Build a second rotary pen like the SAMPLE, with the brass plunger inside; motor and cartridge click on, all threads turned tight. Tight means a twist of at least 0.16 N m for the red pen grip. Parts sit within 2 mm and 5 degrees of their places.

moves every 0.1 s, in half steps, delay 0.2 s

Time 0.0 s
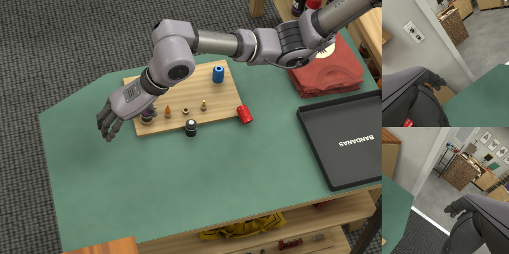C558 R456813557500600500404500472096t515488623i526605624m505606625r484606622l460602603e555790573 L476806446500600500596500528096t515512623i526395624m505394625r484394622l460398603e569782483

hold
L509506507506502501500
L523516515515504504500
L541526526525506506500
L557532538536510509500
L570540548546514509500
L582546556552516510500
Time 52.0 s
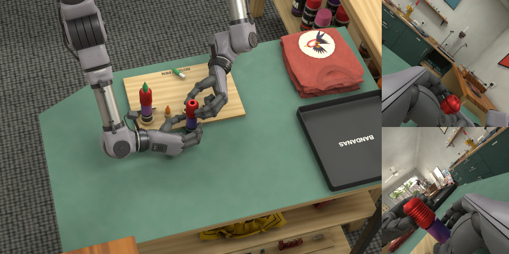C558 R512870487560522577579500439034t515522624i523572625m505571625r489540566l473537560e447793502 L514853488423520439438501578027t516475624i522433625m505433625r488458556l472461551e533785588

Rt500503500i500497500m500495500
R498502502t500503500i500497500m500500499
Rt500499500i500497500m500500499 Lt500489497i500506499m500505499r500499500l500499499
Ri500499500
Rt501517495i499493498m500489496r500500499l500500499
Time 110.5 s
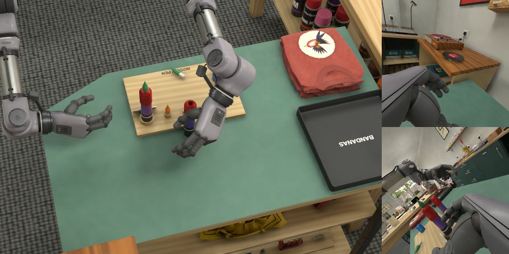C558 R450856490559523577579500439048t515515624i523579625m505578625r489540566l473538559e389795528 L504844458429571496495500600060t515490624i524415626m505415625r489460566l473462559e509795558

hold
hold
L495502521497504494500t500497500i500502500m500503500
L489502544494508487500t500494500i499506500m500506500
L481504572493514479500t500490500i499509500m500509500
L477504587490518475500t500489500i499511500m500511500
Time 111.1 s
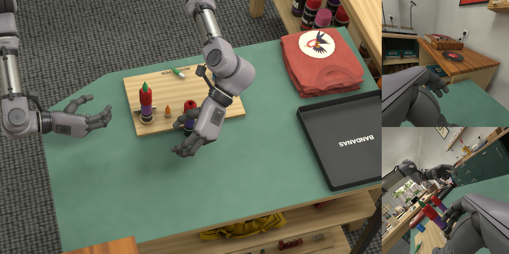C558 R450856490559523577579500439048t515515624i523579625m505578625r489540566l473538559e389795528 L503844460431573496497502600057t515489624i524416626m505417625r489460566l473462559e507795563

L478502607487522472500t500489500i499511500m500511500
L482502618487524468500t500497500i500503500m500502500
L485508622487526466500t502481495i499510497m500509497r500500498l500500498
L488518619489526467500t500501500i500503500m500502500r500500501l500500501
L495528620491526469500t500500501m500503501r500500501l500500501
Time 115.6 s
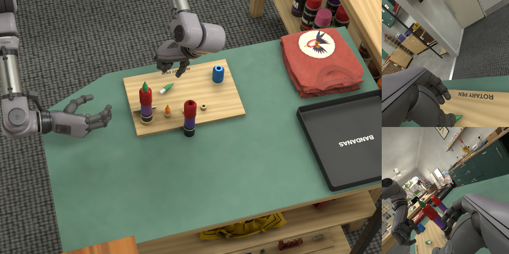C558 R450856491559523577579500439048t515515624i523579625m505578625r489540566l473538559e389795528 L499866529493599488584500446025t515473625i522433625m505433625r489460566l473463559e489792586

L488540478500490500500
L489542481500492500500
L492540489
L497534494t500497500m500501500
L500522498t500494500i500504500m500505500
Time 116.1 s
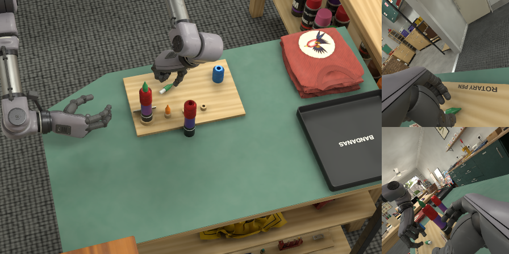C558 R450856491559523577579500439048t515515624i523579625m505578625r489540566l473538559e389795528 L496875525493599488588500452025t515473625i522433625m505433625r489460566l473463559e489793580

L500510500
Lt500494500m500505500
Lt501495500i500504500m500505500
Lt501494499i500505500m500505500
Lt501499499m500499500
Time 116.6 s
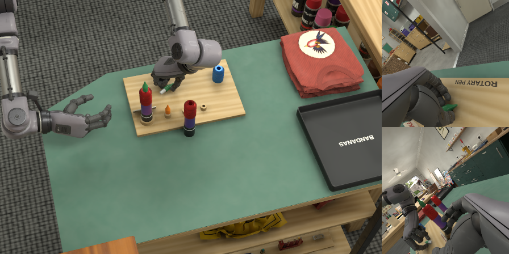C558 R450856491559523577579500439048t515515624i523579625m505578625r489540566l473538559e389795528 L496878525493599488588501453017t514468625i522434625m505438625r489460566l473463559e490793579

Li499506499m500499499
Li499506499
L504506497i499506500
L504504497t500501500
L506494497i499507499
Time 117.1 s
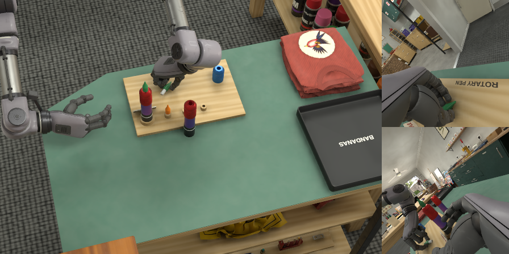C558 R449856491559523577579500439048t515515624i523579625m505578625r489540566l473538559e389795528 L496878525493599489588501453015t515467624i522437626m505438625r489460566l473463559e490794579

L504484497i499510498
L502472500i499507499
L498464502
L500464500i500501500
L500470500500498500500t500495499m500502500r500500499
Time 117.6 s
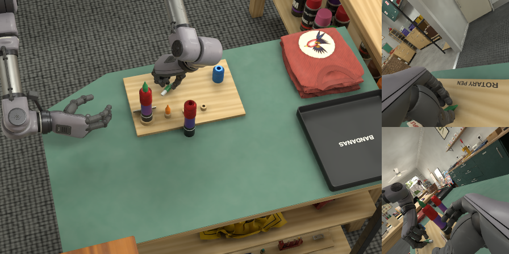C558 R450856491559523577579500439048t515515624i523579625m505578625r489540566l473538559e389795528 L496874525493599488588500452010t515468624i521447625m505438625r489460566l473463559e489793581

L500482500t500499500i500501500m500501500
Lt500497500i500502500m500504500
Lt500497500m500504500
Lt500496500m500504500r500500501
Lt500496500m500504500
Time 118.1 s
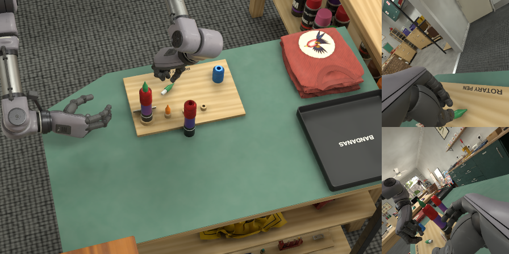C558 R450856491559523577579500439048t515515624i523579625m505578625r489540566l473538559e389795528 L496868525493599488588500453006t515465624i521448625m505441625r489460566l473463559e488793583

Lt500502500i501493500m500498500
L500506498504504497500t500506500i501489500m500494500
L499510496507506495500t500510500i501486500m500490500
L499512496509506494500t500509500i501489500m500491500
L502510498509508494500
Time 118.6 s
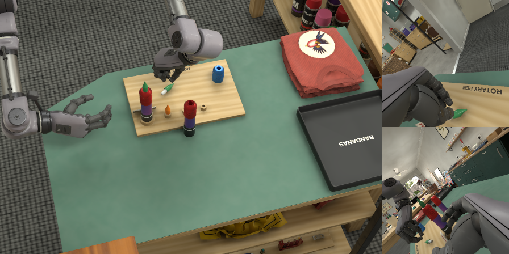C558 R450856491559523577579500439048t515515624i523579625m505578625r489540566l473538559e389795528 L496869525494599490588500452010t515466624i521441625m505440625r489460566l473463559e487793580

L502512498511508494500
L499512496511508494500
L499510496509506494500
L500508498505506495500
L500512500504506497500
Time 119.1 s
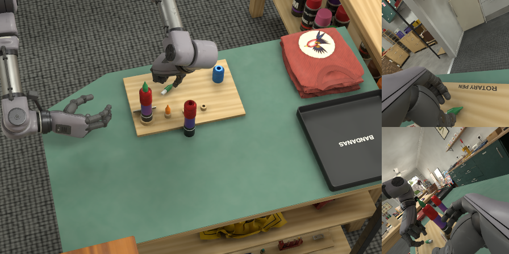C558 R450856491559523577579500439048t515515624i523579625m505578625r489540566l473538559e389795528 L497872524499600499584500446025t515473624i522433625m505433625r489460566l473463559e485794573

L500516500502508500500
L500516500500508500500
L500516500500508500500
L500518500500508500500
L500516500500508500500t500499500m500501500
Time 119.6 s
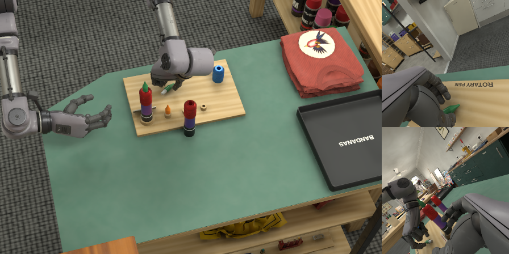C558 R450856491559523577579500439048t515515624i523579625m505578625r489540566l473538559e389795528 L497876524500600501581500441025t515473624i522433625m505432625r489460566l473463559e485794570

L500510500t500496500i500503500m500504500
hold
Li500503500m500504500
Lt500497500i500503500m500504500
Lt500497500i500503500m500504500
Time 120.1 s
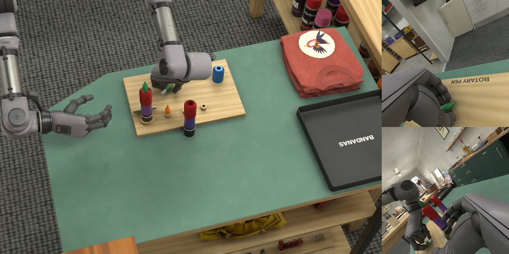C558 R450856491559523577579500439048t515515624i523579625m505578625r489540566l473538559e389795528 L497878524501600501578500437020t515471624i522435625m505436625r489460566l473463559e485794568

Lt500496500i500503500m500504500
Lt500496500i500503500m500504500
Lt500495500i500503500m500504500
Lt500494500i500503500m500505500
Lt500499500i500504501m500499500
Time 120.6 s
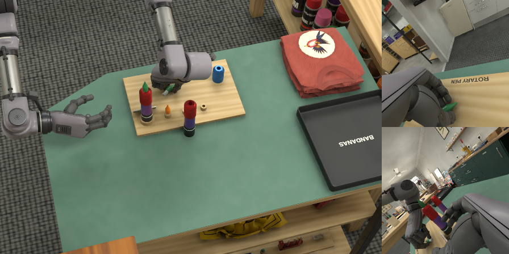C558 R450856491559523577579500439048t515515624i523579625m505578625r489540566l473538559e389795528 L497878524501600501578500437014t515470625i522440625m505442625r489460566l473463559e484794569

L496498503
L496488503i500505500
L498482502500498500500t500496499i499506499m500501499
L500480500500494500500t500492498i500503499m500503499r500500499
L500480500500488500500t501488497i500504498m500505499r500500497l500500498
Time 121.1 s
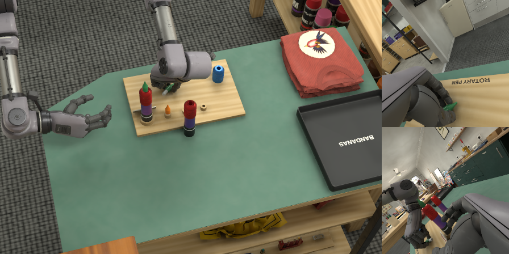C558 R449856491559523577579500439048t515515624i523579625m505578625r489540566l473538559e389795528 L496876524501600501578500437012t515470625i521444626m505441625r489460566l473463559e484794570

L500476500500482500500t501488497m500504499
L500476500500480500500i500505498m500504498r500500497l500500497
L500476500500480500500r500500497
L500480500500482500500t501491497r500500497l500500498
L502486500500488500500r500500497l500500498
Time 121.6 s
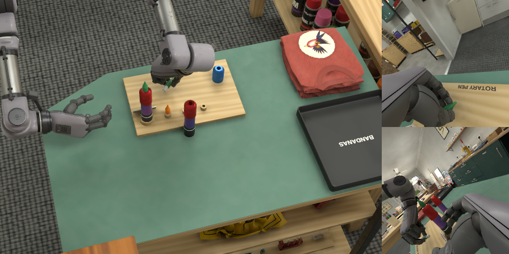C558 R450856491559523577579500439048t515515624i523579625m505578625r489540566l473538559e389795528 L496871524501600501586500448009t515467625i521444626m505442625r489460563l473463557e484793574

hold
L500498500500498502500r500499497l500499498
hold
L500500500500500500500
Lr500499498l500499498
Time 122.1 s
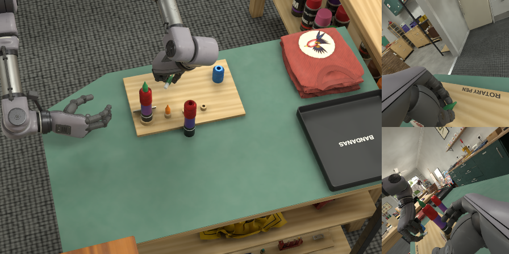C558 R449856491559523577579500439048t515515624i523579625m505578625r489540566l473538559e389795528 L496868524500600501589500455009t515467624i521444626m505442625r488459559l473462554e485793576

hold
L500500500500498500500
L501498496505492503500t501492498m500503499l500499500
L504496489507484509500t501493499r500500501
L509492482512474514500i500504499r500500502l500500501
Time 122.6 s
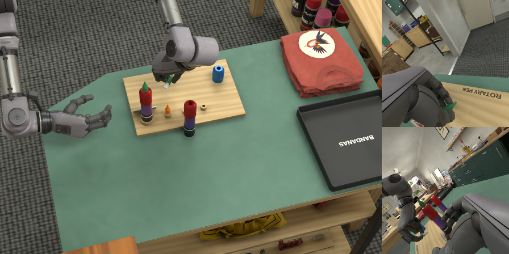C558 R449856491559523577579500439048t515515624i523579625m505578625r489540566l473538559e389795528 L496868524500600502590501457009t515467624i521444626m505442625r488458556l473461552e486793576

L511486482517468518500t501494499
L513478480522464521500t501493498r500501502l500500502
L515472477524462525500
L519464477528460526500m500502499l500500501
L521462478529462528500r500500501
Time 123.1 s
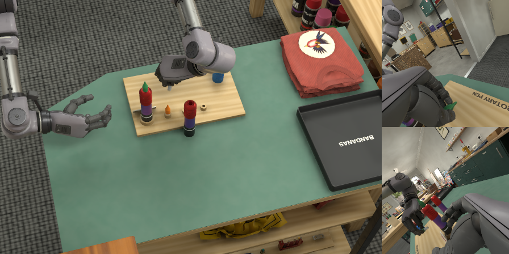C558 R449856491559523577579500439048t515515624i523579625m505578625r489540566l473538559e389795528 L498863519481597516597521486010t516468625i521444626m505443625r488459559l472461554e502795573

L521460480529462528500m500503499
L522458482529462528500i500505498
L522460484527460528500r500500499
L520468485524458527500
L518472483524456527500
